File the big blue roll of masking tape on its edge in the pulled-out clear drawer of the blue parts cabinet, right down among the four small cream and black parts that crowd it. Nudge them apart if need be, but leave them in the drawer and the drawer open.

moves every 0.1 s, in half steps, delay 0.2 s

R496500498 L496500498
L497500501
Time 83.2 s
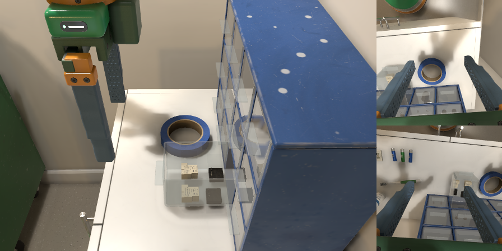C544 R480560312500600500498500600080e456509268 L466577385499600499497501600080e420512405

L497502510501494498500
L495504522500488496500
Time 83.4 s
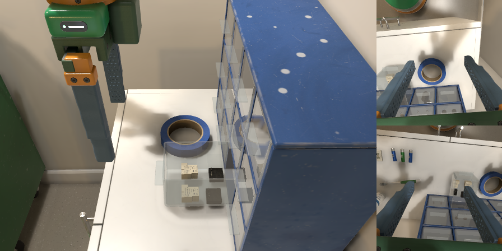C544 R480560312500600500498500600080e456509268 L466577385499600499497501600080e420512406

L492512536500480496500
L487520545498474495500
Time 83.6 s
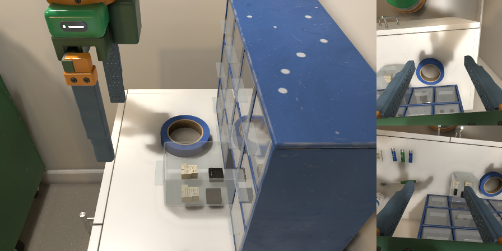C544 R480560312499600500498500600080e456509268 L465578387501600499493501600080e418514407

L486532547497470494500e467552523
L485546540497470494500e471564520
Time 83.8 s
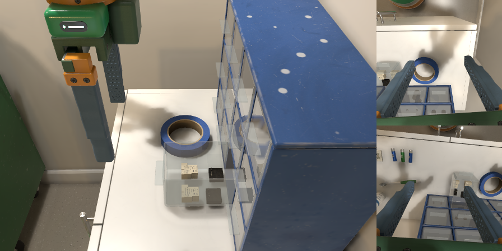C544 R480560312500600500498500600080e456509268 L464580392502600498484502599080e415518409

L490560522496472495500e480578516
Re501502503 L499570497493478496500e495590509
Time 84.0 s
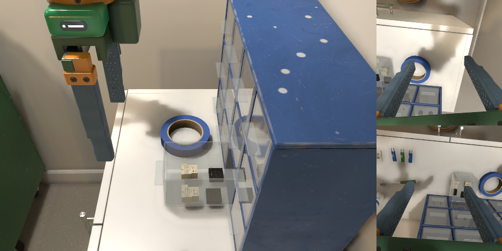C544 R480560313500600500498500600080e456509268 L463584396505600496474505596080e411525412

L514574471490486497500e514600499
L531570444493494496500e534600487
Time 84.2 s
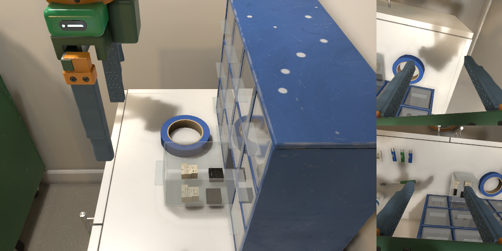C544 R480560313500600500498500600080e456509268 L464592396507600494466508594080e410535413

L549556418495504493500e560590473
L563538400500512488500e573578462
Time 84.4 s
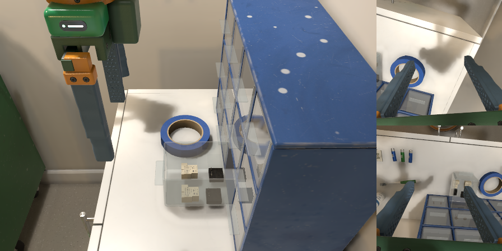C544 R480560313500600500498500600080e456509268 L467599391508599491464512592080e413545412

L573518387505520482500e586560451
L574496385510524478500e590538444
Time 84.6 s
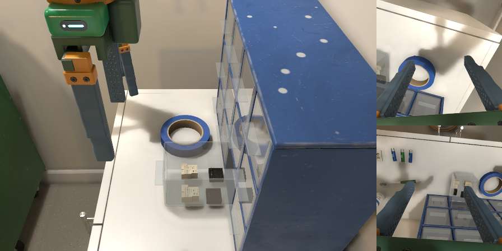C544 R480560312500600500498500600080e456510268 L473604381511599490468513594080e421554408

L572478389513524475500e586518442
L564466398515524472500e577502442
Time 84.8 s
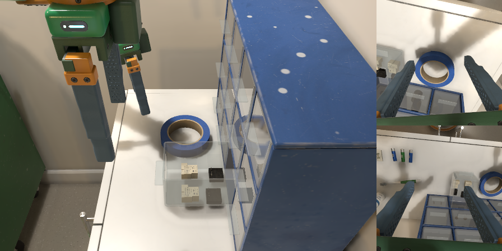C544 R480560312500600500498500600080e456510268 L483603366519598494480510597080e431558402

R496500498 L552460412515522472500e563492448
L540462431512518474500e548488458
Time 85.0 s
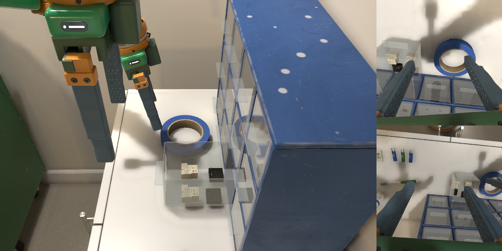C544 R480560312500600500498500600080e456509268 L490600356528596498489505599080e439559395

L528468449509514480500e533488468
L515478467505508487500e520492479
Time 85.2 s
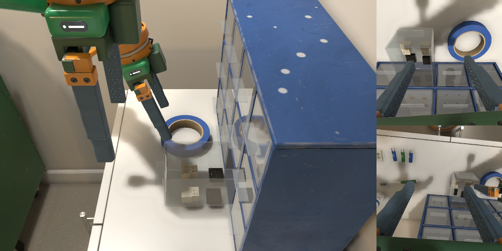C544 R480560312500600500498500600080e456509268 L493597351535594500494502600080e445557391

L507490483501504494500
hold
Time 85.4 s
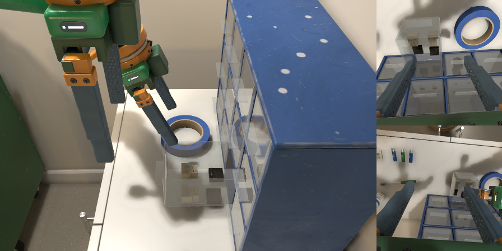C544 R480560312500600500498500600080e456509268 L495594347539592501497500600080e447556388

hold
hold
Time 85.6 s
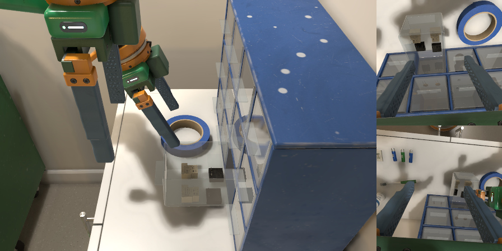C544 R480560312500600500498500600080e456509268 L496594346540592501498500600080e448556388

hold
hold
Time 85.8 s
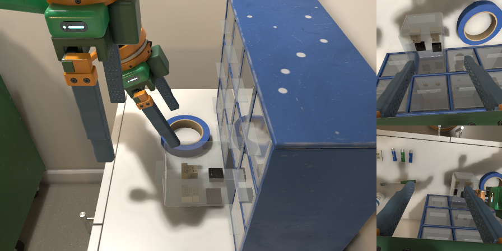C544 R480560312500600500498500600080e456509268 L496594347540592501498500600080e448556388

L496498498
L495498497
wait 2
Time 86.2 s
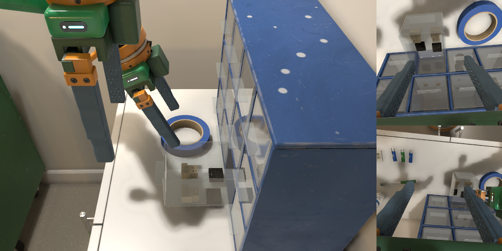C544 R480560312500600500498500600080e456509268 L496594346540592501498500600080e448556388

L507534499499500502466
L516568500500502504500
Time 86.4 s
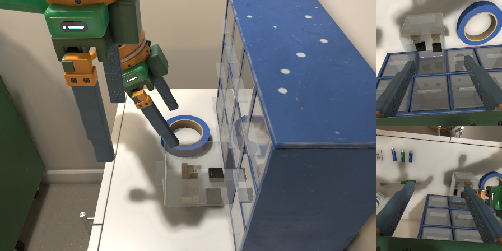C544 R480560312500600500498500600080e456509268 L495594346540592501498500600080e448556388

L518584501502502505500
L518584501502502505500
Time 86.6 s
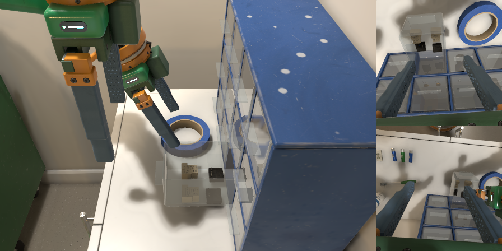C544 R480560312500600500498500600080e456509268 L497598346539592500498501600057e447559387

L518584501500502504500
L516582500500502504500
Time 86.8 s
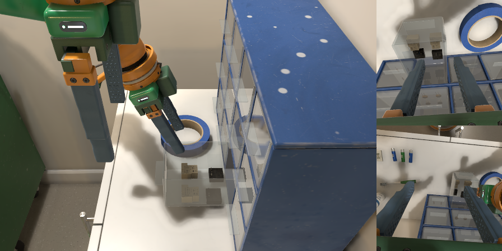C544 R480560312500600500498500600080e456509268 L499607346537593501498500600046e446562386

L511572501
L505556503
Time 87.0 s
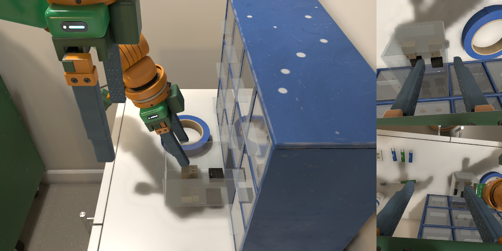C544 R480560312500600500498500600080e456509268 L502618346534594500499500600046e445565384

L500532509
L498510512
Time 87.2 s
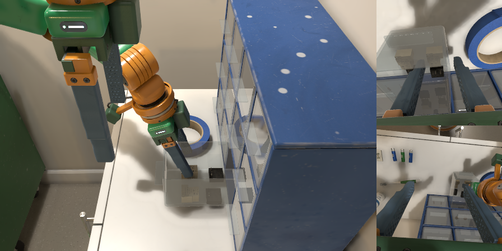C544 R480560312500600500498500600080e456509268 L502623347534594500499500600046e445567383

L500502500
L509500484
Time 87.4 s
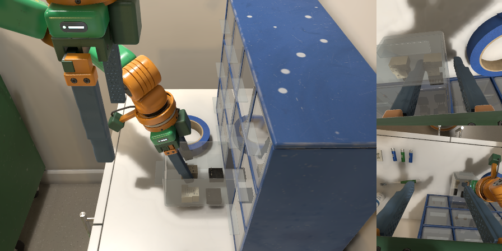C544 R480560312500600500498500600080e456509268 L503626348534594500499500600046e444567383

L536500483500500496500
L562502495499500493500
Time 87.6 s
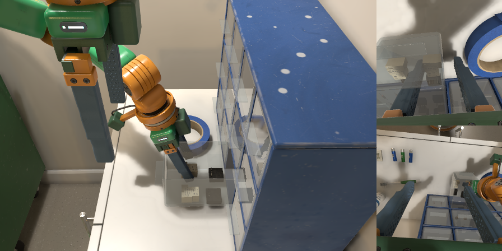C544 R480560312500600500498500600080e456509268 L503626347534594500499500600046e445567382

L554500509499500493500
L534498514
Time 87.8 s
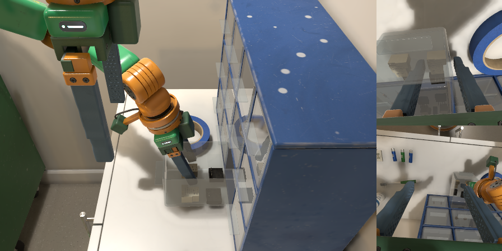C544 R480560312500600500498500600080e456509268 L508626346536593500499500600046e448566378

L513494505
L500494491
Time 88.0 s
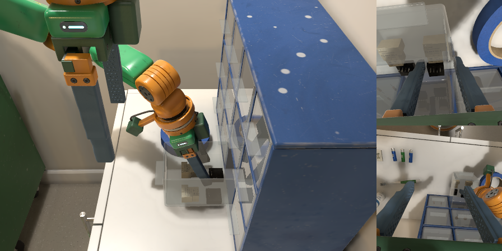C544 R480560312500600500498500600080e456509268 L513627347537593500500500600046e449566377

hold
L498498495
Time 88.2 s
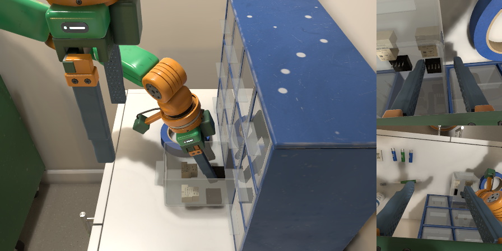C544 R480560312500600500498500600080e456509268 L514626347538593500499501600046e449565376

hold
hold
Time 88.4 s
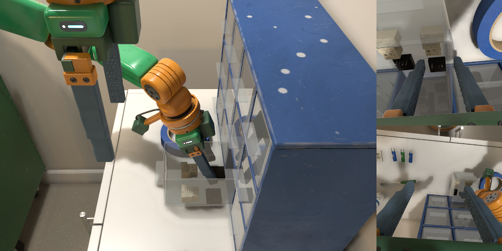C544 R480560312500600500498500600080e456509268 L514626346538593500500500600046e449565376

L488472500
L477442501501500498500e500480530
